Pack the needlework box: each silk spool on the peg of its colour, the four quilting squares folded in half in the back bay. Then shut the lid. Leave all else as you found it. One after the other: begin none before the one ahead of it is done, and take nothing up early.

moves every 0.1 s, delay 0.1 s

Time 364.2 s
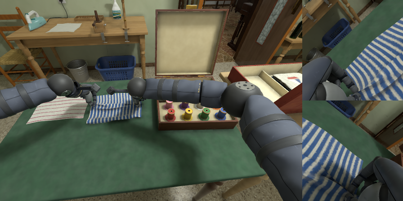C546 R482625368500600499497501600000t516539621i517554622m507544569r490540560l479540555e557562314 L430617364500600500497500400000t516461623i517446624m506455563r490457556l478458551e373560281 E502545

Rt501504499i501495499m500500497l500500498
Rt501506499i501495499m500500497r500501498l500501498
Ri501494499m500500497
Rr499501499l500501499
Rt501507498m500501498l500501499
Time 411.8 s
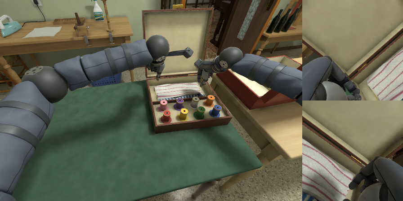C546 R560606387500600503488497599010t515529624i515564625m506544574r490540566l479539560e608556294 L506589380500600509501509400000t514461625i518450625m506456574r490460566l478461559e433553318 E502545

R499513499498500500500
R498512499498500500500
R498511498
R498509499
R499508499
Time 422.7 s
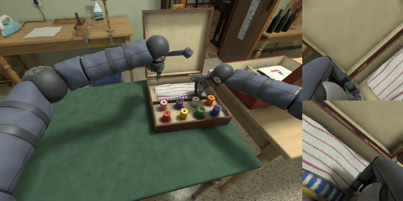C546 R559620383500600501488499599000t515537625i517552626m507543574r490540566l478539560e609561294 L506589380500600509501509400000t514461625i518450625m506456574r490460566l478461559e432553318 E502545

Rt500507500
Rt500506499i500497499
Rt501510496i502492497m500500499r500500499l501500499
Rt501514494i502487495m500500497r500500497l501500497
Rt501517494i502486495
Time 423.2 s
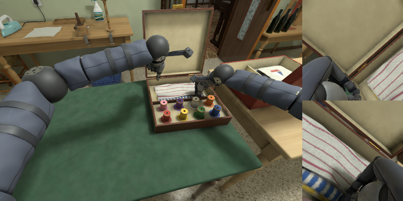C546 R559620383500600500488500599000t515537626i517550625m507543574r490540565l479539559e609561294 L506589380500600509501509400000t514461625i518450625m506456574r490460566l478461559e432553318 E502545

Rt501519494i502486495m500500497r500500497l501500497
Rm500500497r500500497l501500497
Rm500500497
Rm500500497r500500497l500500498
Rm500500497l500500498
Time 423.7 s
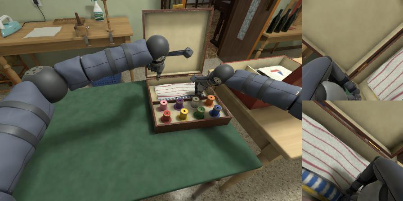C546 R559620383500600500488500599000t515538626i517551625m507543569r491540560l480539555e609561294 L506589380500600509501509400000t514461625i518450625m506456574r490460566l478461559e432553318 E502545

Rm500500497r499501497l500501498
Rm500500497
Rm500500497l500501499
Rm500501498r500501499l500501499
hold
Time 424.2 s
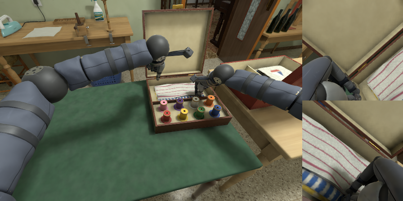C546 R559620383500600500488500599000t515538626i517551626m507544563r490541557l479540552e609561294 L506589380500600509501509400000t514461625i518450625m506456574r490460566l478461559e432553318 E502545

Rm500501499r500502499l500501499
hold
R500499500
R500498499
R500497499
R500496500
R500496500
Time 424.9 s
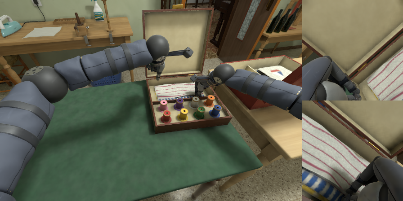C546 R559619383500600500488500599000t515538626i517551626m507545563r490543556l478541551e609561294 L506589380500600509501509400000t514461625i518450625m506456574r490460566l478461559e432553318 E502545

R500496499
R501496499
R501496498
R500496498 Lt500497499
R500496498
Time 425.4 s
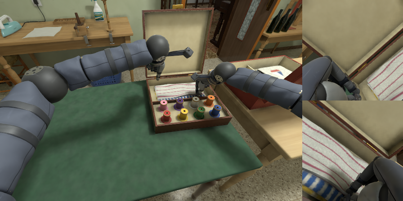C546 R559618382500600500489500599000t515538626i517551626m507545563r490543556l478541551e610560293 L506590380500600509501509400000t514461625i518450625m506456574r490460566l478461559e432553318 E502545

R500496497
R500496497
R500497498
R500497498
hold
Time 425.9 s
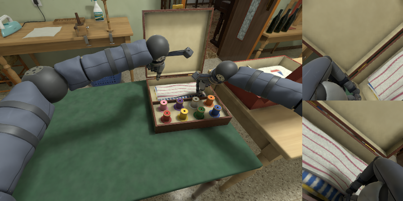C546 R559616381500600501488499599000t515538626i517551626m507545563r490543556l478541551e610559292 L506589380500600509501509400000t514462625i518450625m506456574r490460566l478461559e432553318 E502545

R500499499
hold
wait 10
R500501501t501516495i502487495m500500501
R500502503t501507497i501497498m500499505r500499503l501499503
R499502503t500495499i499509500m500501507r500499504l501498507
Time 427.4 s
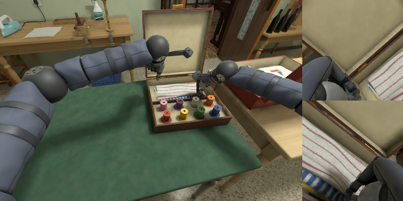C546 R559616381500600500488500599000t515538625i516552626m507544564r490542557l478541552e610559293 L506589380500600509501509400000t514462625i518450625m506456574r490460566l478461559e432553318 E502545

R499501503t500490499i498513500m500499509r500498506l500499505
R499501503t500489500i498514500m500499507r500499503
R499500502t500494500i499507500r500500502l500500502
R500499502r500500502
R500498501 Lt500496499
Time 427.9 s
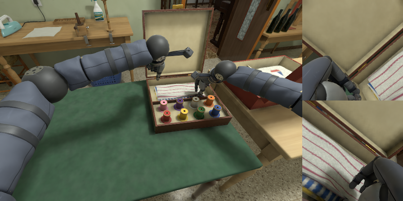C546 R559616383500600500488500599011t515528624i515565625m507543574r490541563l478540558e609560293 L506590380500600509501509400000t514462625i518450625m506456574r490460566l478461559e432553318 E502545

R500498501r500500502l500500501
Rr500500502
hold
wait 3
R500499499
R500497500 Lt501497499
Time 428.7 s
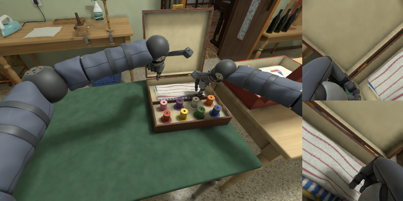C546 R559616383500600500488500599011t515528624i515565625m507543574r490541565l478540559e609559293 L506590380500600509501509400000t514461625i518450625m506456574r490460566l478461559e432553318 E502545

R500495501
R499494501
R499493500
R500492501 Lt500496499
R500492502 Lm500500499r500500499
